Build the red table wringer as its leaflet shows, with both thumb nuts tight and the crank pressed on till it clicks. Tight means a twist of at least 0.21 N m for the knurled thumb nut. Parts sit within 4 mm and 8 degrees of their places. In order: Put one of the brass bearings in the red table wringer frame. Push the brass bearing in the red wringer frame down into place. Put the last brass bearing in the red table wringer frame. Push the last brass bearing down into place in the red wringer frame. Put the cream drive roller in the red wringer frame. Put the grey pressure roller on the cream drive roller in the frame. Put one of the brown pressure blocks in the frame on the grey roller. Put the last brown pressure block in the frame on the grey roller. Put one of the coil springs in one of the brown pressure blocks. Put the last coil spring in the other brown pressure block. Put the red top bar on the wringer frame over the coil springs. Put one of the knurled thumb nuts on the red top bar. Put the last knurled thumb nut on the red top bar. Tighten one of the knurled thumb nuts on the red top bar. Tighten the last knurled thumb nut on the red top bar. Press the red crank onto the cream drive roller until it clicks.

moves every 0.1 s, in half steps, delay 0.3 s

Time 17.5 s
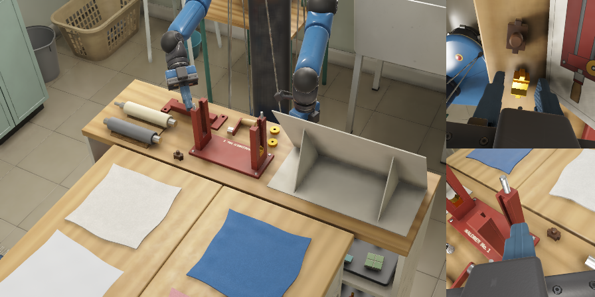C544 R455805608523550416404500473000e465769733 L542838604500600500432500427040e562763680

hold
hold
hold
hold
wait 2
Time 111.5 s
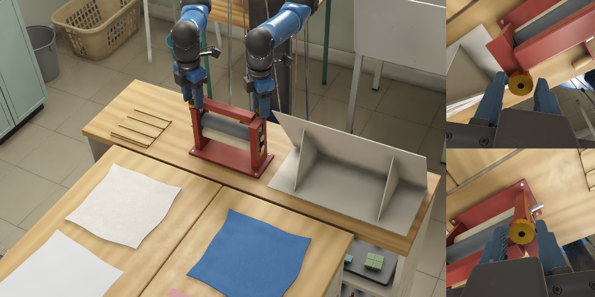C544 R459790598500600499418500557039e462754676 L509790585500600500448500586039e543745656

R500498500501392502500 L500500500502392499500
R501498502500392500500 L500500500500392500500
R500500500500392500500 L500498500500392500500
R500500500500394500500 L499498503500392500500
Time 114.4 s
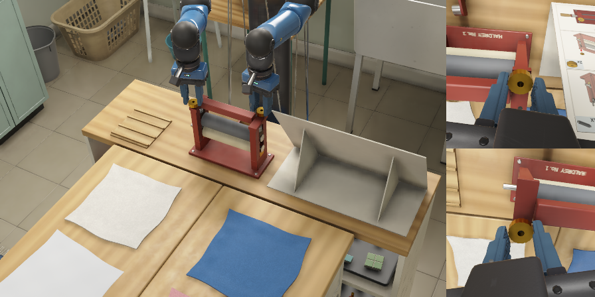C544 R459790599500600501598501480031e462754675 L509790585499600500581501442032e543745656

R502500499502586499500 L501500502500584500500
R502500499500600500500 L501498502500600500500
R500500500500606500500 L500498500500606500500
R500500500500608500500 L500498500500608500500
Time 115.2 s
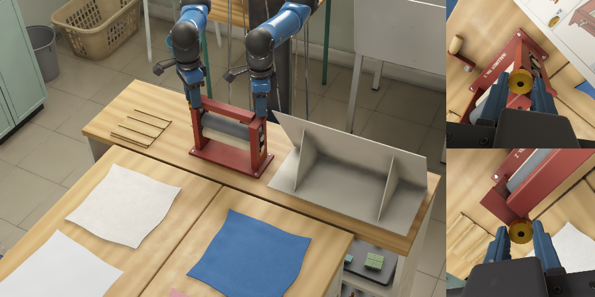C544 R459790599500600501524501403031e461754675 L509790585500600501482501402031e543745656

R500498500499608498500 L501498497500608500500
R502498499500608500500 L501498497498608501500
R502498499500608500500 L500498496498608501500
R502498499500608500500 L500498496498608501500
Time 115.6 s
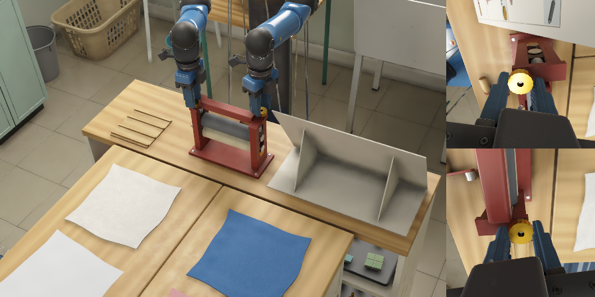C544 R459790599501600500436501423031e461754675 L509790585500600501410500456031e543745656

R502498499500608500500 L498498496498608501500
R502498499499608498500 L499498498498608501500
R502498499497608499500 L499498498498608501500
R500498500500608500500 L499498498498608501500
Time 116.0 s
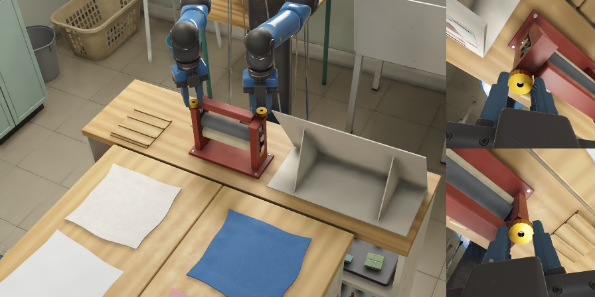C544 R459790599500600500400500496031e462754675 L509790585500600501407500537031e543745656

R502498499500608500500 L499498498500606500500
R502498499499608498500 L499498498500608500500
R502498499497608499500 L500498500498608501500
R500498500500608500500 L502500499498608501500
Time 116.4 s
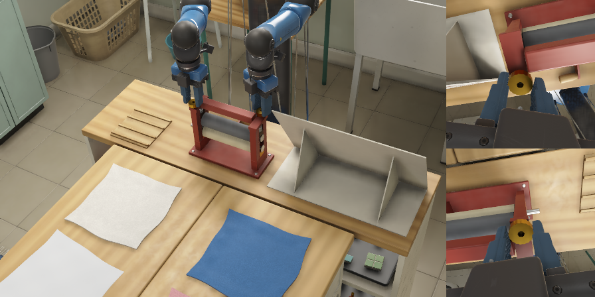C544 R459790599499600500429500571031e462754676 L509790585500600500463500593031e543745656

R502498499500608500500 L502500499500608500500
R502498499500608500500 L501500497500608500500
R502498499497608499500 L499500498500608500500
R502498499497608499500 L499500498498608501500
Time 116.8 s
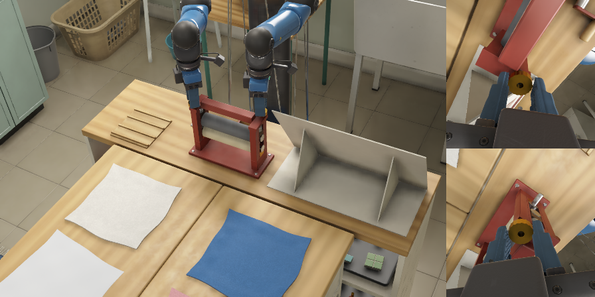C544 R459790599499600500494500600031e462754675 L509790585500600500535500594031e543745656

R502498499499608498500 L499500498498608501500
R502498499500606500500 L497500499498606501500
R502498499500592500500 L498500501500592500500
R502498499499572498500 L498498501500572500500
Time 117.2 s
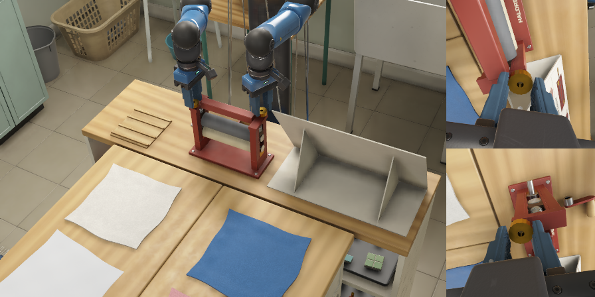C544 R459790599499600500577501564031e462754675 L509790585500600500596500528031e543745656

R501500502499540498500 L498498501501540502500
R501500502500514500500 L498500501501514502500
R501500502
hold
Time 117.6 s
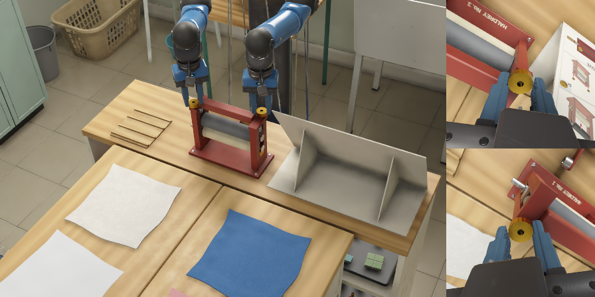C544 R459790598499600501599500517031e462754675 L509790585500600500597500477031e543745656

R501500502500500500508 L499498503500500500508
hold
hold
hold
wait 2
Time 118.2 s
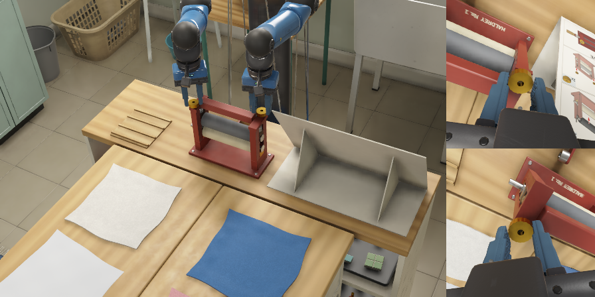C544 R459790598499600501599501514031e462754675 L509790585500600500596500474031e543745656

hold
hold
R500498500500470500500 L502500499500470500500
R500498500500436500500 L502500499500436500500
R500500500500414500500 L500500500500414500500
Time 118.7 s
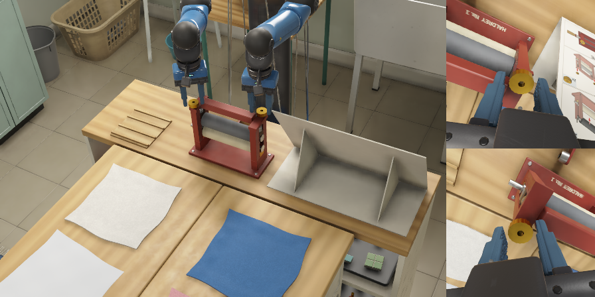C544 R459790599499600501599501514039e462754675 L509790585500600500596500474039e543745656

R500500500500400500500 L498500501500400500500
R501500502500394500500 L499500503500394500500
R501500502500392500500 L501498502500394500500
R500498500500392500500 L500498500500392500500
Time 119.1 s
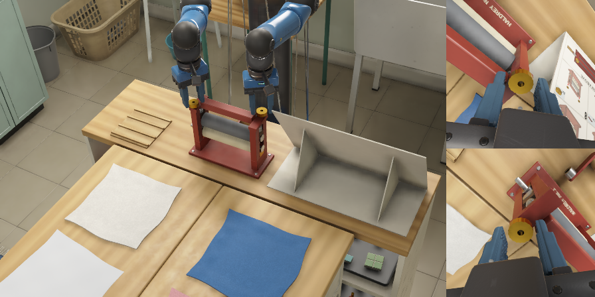C544 R459790598499600500579500561039e462754675 L509790585500600500597500525039e543745656

R500498500500392500500 L500500500500392500500
R500500500501392502500 L500500500502392499500
R500500500501392502500 L500500500502392499500
R500498500500392500500 L500500500500392500500
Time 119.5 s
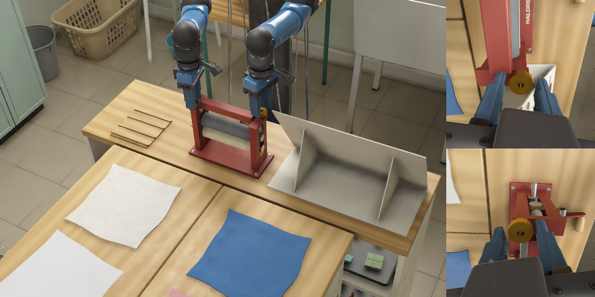C544 R459790599499600500508500600039e462754676 L509790585499600500547500588039e543745656

R500498500500394500500 L501500502500394500500
R500500500500392500500 L501498502500394500500
R500500500500392500500 L500498500500392500500
R500500500501392502500 L500500500500392500500
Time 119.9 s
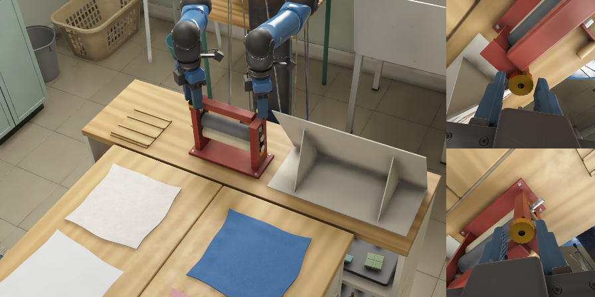C544 R459790598499600499432500573039e462754676 L509790585500600500467500594039e543745656

R500498500501392502500 L500500500500392500500
R501498502500392500500 L500500500500392500500
R501500502500394500500 L500498500500394500500
R501500502501392502500 L501498502500392500500
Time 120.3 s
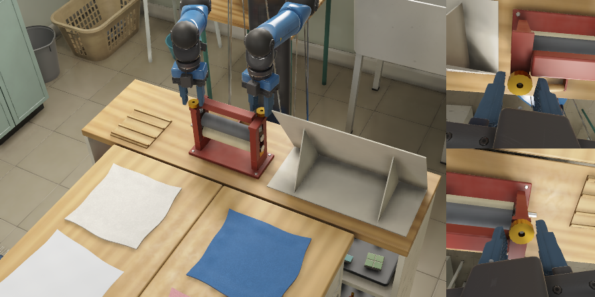C544 R459790598500600499400500499039e462754676 L509790585500600500408500540039e543745656

R500498500501392502500 L501498502500392500500
R500498500500392500500 L500500500500392500500
R500500500500392500500 L500500500500392500500
R498500501500392500500 L500500500500392500500
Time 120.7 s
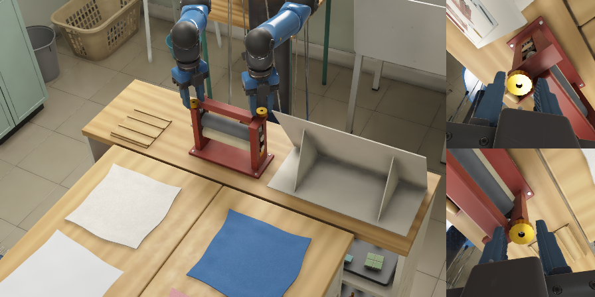C544 R459790599500600500433500426039e462754675 L509790585500600500409500459039e543745656

R499500503500394500500 L500500500500394500500
R501500502501394502500 L500498500500394500500
R500500500501392502500 L501498502498392501500
R500498500500392500500 L501500502498392501500
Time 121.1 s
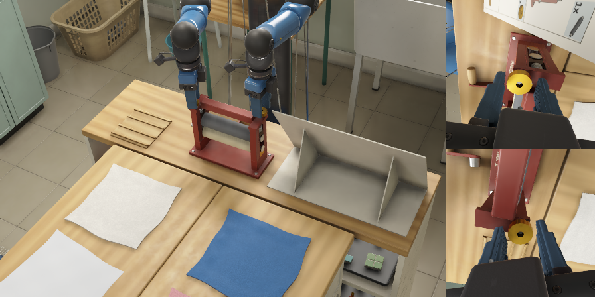C544 R459790599501600500510500400039e461754675 L509790585500600500468500405039e543745656

R501498502500394500500 L500500500500394500500
R501500502500408500500 L500498500500408500500
R500500500500428500500 L500498500500428500500
R500500500500458500500 L500500500500460500500
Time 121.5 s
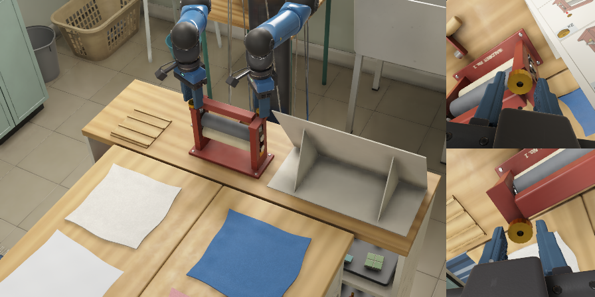C544 R459790599500600501585501448039e462754675 L509790585500600500557500418039e543745656

L500500500500486500500
hold
hold
R500500500500500500490 L499498503500502500490
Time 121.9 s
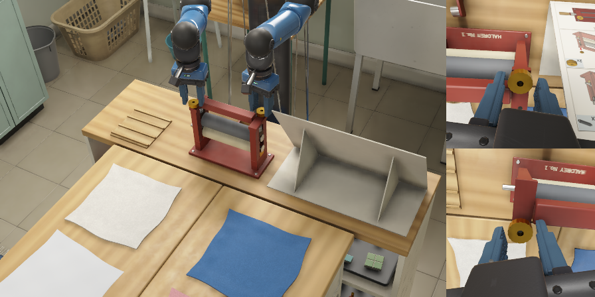C544 R459790599500600501598500480039e462754675 L509790585500600500581500442039e543745656

hold
L500500500
R499498503
hold
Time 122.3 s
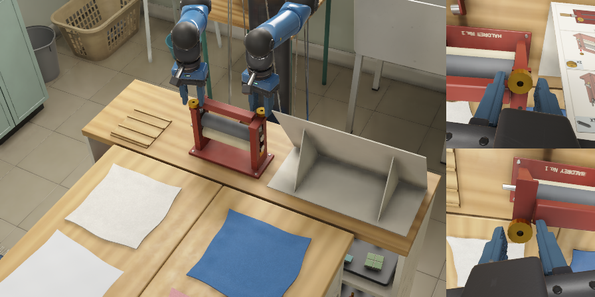C544 R459790598500600501598500480039e462754675 L509790585500600500581500442039e543745656

hold
hold
L500498500500500500497
hold
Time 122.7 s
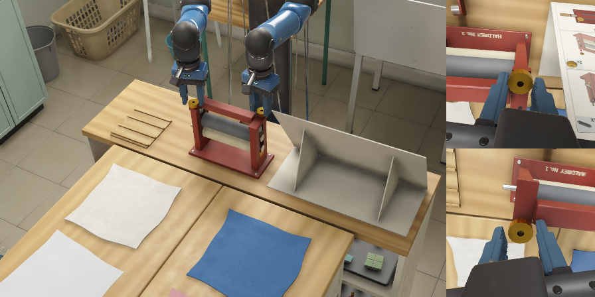C544 R459790599500600501598500480039e462754675 L509790585500600500581500442032e543745656

hold
R502500499500500500497
hold
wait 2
R502500499499530498500 L501500502500530500500
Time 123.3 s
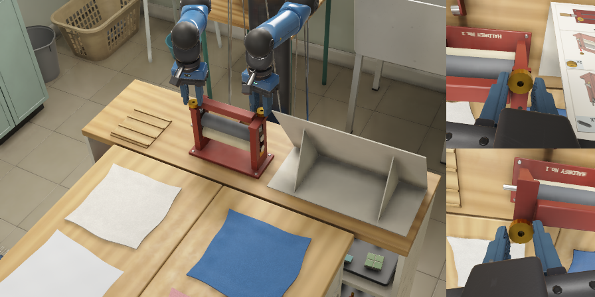C544 R459790599500600501598501480031e462754675 L509790585500600500581500442032e543745656

R502500499499562498500 L501500502500562500500
R501500502500586500500 L500500500500584500500
R501500502500602500500 L500500500500600500500
R503500501500606500500 L500500500500606500500
R503498501500608500500 L502500499500608500500
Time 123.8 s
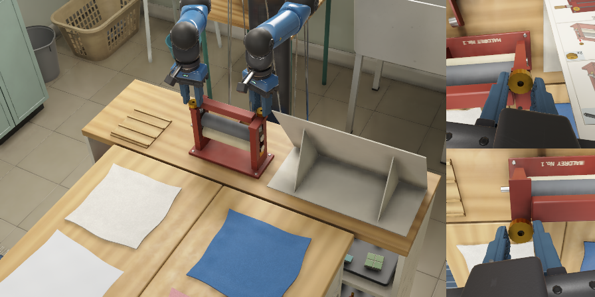C544 R459790599500600501587500451031e462754675 L509790585500600500559500419031e543745656

R503498501500608500500 L502500499500608500500
R502498499499608498500 L502500499501608502500
R502498499499608498500 L501498497501608502500
R502498499500608500500 L501498497498608501500
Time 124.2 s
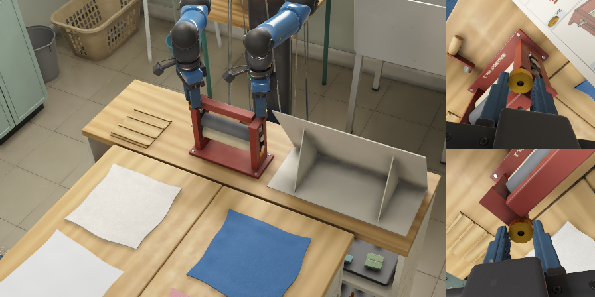C544 R459790599500600500523500403031e462754675 L509790585500600500482500402031e543745656

R502498499500608500500 L501498497498606501500
R502498499499608498500 L499500498500608500500
R502498499499608498500 L499500498500608500500
R502498499500608500500 L498500501498608501500
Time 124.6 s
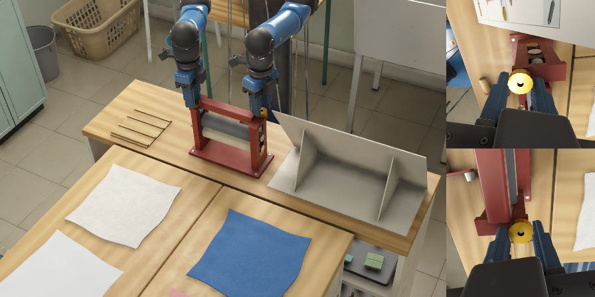C544 R459790599500600500435500424031e462754676 L509790585500600500410500456031e543745656

R502498499500608500500 L498498501498608501500
R502498499499608498500 L498500501500608500500
R502498499499608498500 L500500500502608499500
R502498499497608499500 L501500502500608500500
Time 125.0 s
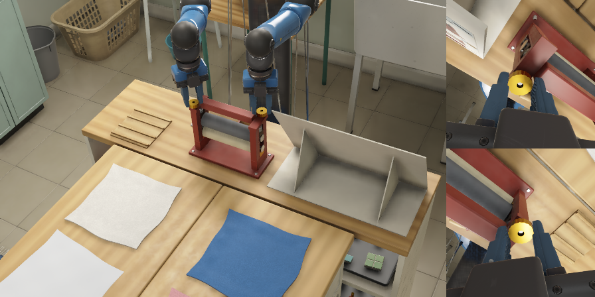C544 R459790599500600500401500486031e462754676 L509790585500600500404500527031e543745656

R502498499498608501500 L501498502500608500500
R500498500500608500500 L500498500500608500500
R500498500499608498500 L500500500500608500500
R500498500499608498500 L502500499500608500500
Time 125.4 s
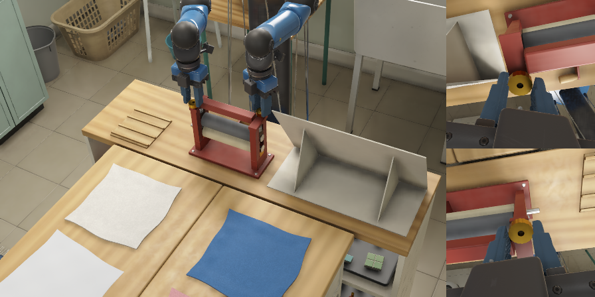C544 R459790599499600499423500563031e462754676 L509790585500600500455500589031e543745656

R500498500500608500500 L502500499500608500500
R500498500500608500500 L501498497500606500500
R500498500500608500500 L499498498498608501500
R500498500500608500500 L499498498498608501500
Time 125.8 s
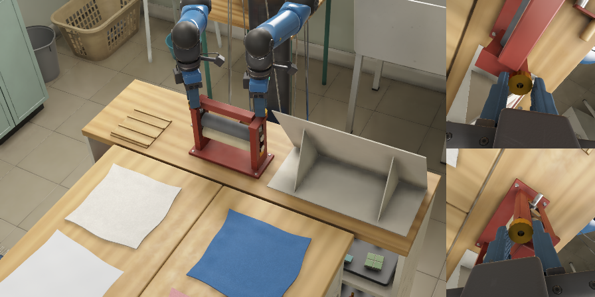C544 R459790599499600500494500600031e462754675 L509790585500600501535499594031e543745656

R500500500500608500500 L499500498500608500500
R500500500500604500500 L498500501500604500500
R501500502500592500500 L498500501500592500500
R501500502498572501500 L498500501500574500500
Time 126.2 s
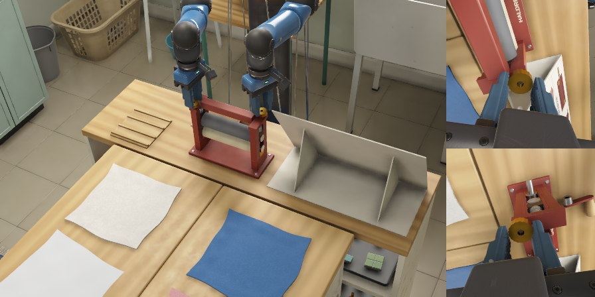C544 R459790599499600501577500564031e462754675 L509790585500600500596500528031e543745656

R501500502498540501500 L498498501501542502500
R501500502500514500500
hold
hold
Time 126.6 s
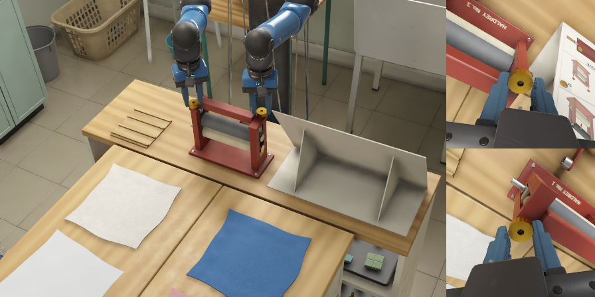C544 R459790598499600501598501517031e462754675 L509790585501600500597499476031e543745656

R501498502499500498508 L499500503498500501508
hold
hold
hold
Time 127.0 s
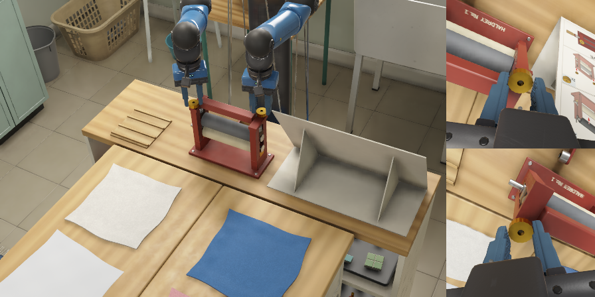C544 R459790599499600501599500514031e462754675 L509790585500600500596500473031e543745656

R500500500
hold
hold
hold
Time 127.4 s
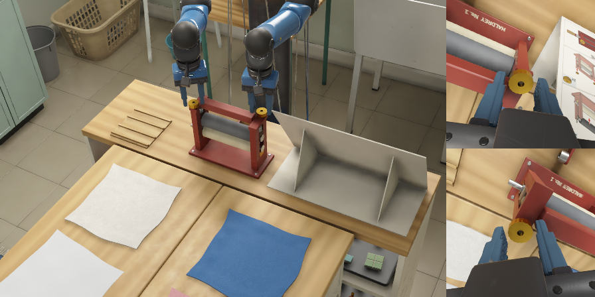C544 R459790599500600501599500514039e462754675 L509790585500600500596500473039e543745656

R499498503500474500500 L501500497500470500500
R499498503501446502500 L501498497500438500500
R497500504501426502500 L503498496501416502500
R495500504500414500500 L503498496501400502500
R495500503500408500500 L505500496502394499500
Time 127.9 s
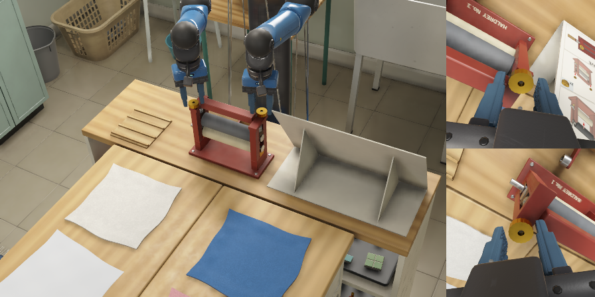C544 R459790599499600501594500534039e462754675 L509790585500600500600500497039e543745656

R494498501500408500500 L505500497502394499500
R495500498500408500500 L505500502500394500500
R496502495500408500500 L504500505500396500500
R498502496500408500500 L503500507500396500500
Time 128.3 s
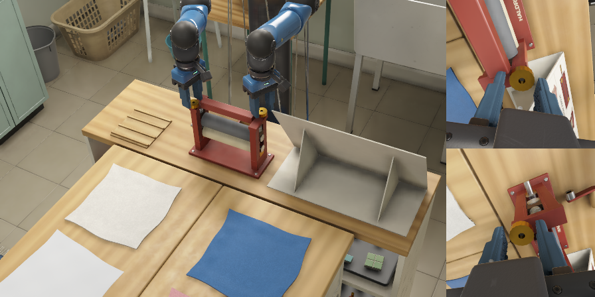C544 R458790599499600500551500586039e461754676 L510790584499600501573500569039e543744655

R500500496500408500500 L503502507500394500500
R502502495500406500500 L501504506500392500500
R504502494500408500500 L498502505500394500500
R505502496500408500500 L496502506500396500500
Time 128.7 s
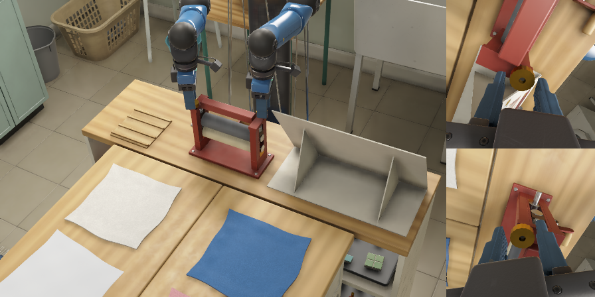C544 R457791598500600500483500599039e461754675 L511791585499600500501500600039e544746656

R505502497498410501500 L496502506500396500500
R504500498498422501500 L496502506500408500500
R502498499501438502500 L497500504500430500500
R502498499501464502500 L498498501500460500500
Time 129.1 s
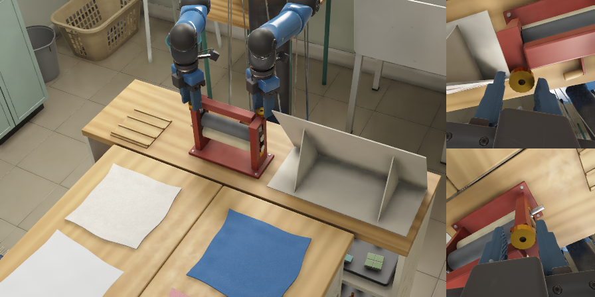C544 R458791597500600499423501564039e461754675 L510791586500600499428500569039e544747658

hold
L500500500
hold
hold
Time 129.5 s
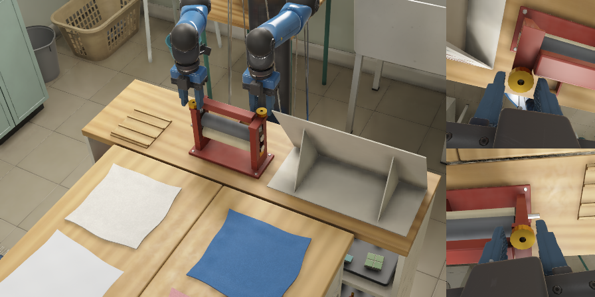C544 R459791597500600499408500538039e461753675 L510791586500600499409500541039e544747658

hold
R499500503
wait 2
R500500500
hold
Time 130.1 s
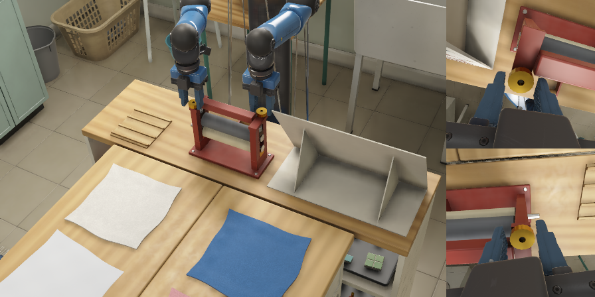C544 R458791597500600499408500539039e461753675 L510791586500600499409500542039e544747658

hold
R500500500500500500483 L501498502500500500483
hold
L500500500
R501498502
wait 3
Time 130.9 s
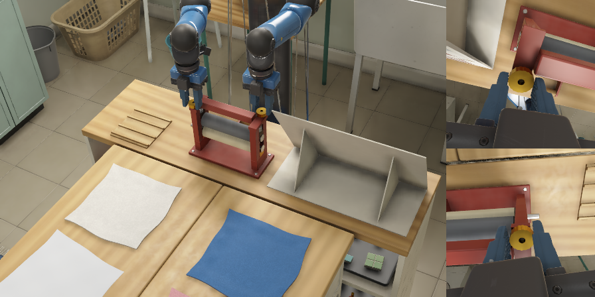C544 R458792597499600499408500539031e461753675 L510791586500600499409500542031e544747658

hold
R501498502500520500500 L500500500500520500500
R499498503499544498500 L502500499500542500500
R497498504499562498500 L502500499500558500500
R497498504499574498500 L503500496501568502500
R498498505499576498500 L503500496501572502500
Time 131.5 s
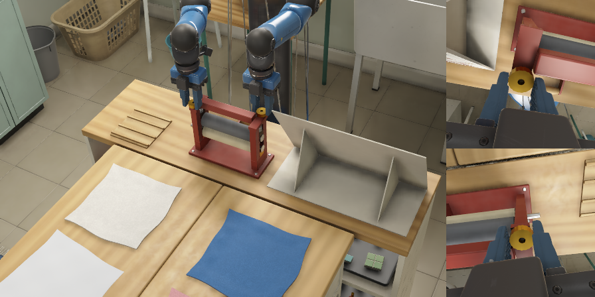C544 R458792597499600499415500553031e461754675 L510791586500600500417500555031e544747658

R498498505499576498500 L503500496498574501500
R498498505500578500500 L502500495498574501500
R500498504500578500500 L502500495500572500500
R500498504500576500500 L500500496500572500500
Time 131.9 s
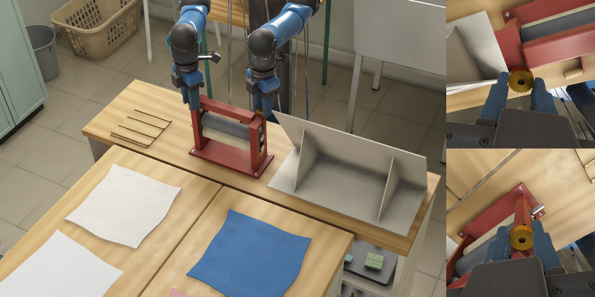C544 R457792598499600499458500591031e461754676 L510791586499600500457500590031e544747657

R501498506499576498500 L500500496498574501500
R503498505499578498500 L499500494498574501500
R503498505500576500500 L499500494498572501500
R502498504500566500500 L499500494498562501500
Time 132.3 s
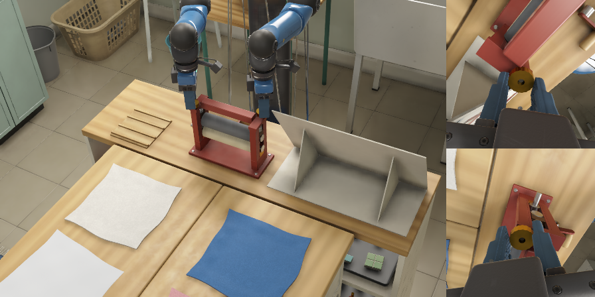C544 R457792599499600500516500599031e461754676 L511791585499600500512500599031e544746656

R504498503500552500500 L498498496498548501500
R503498501500530500500 L498498496498526501500
L499498498498510501500
R500498500
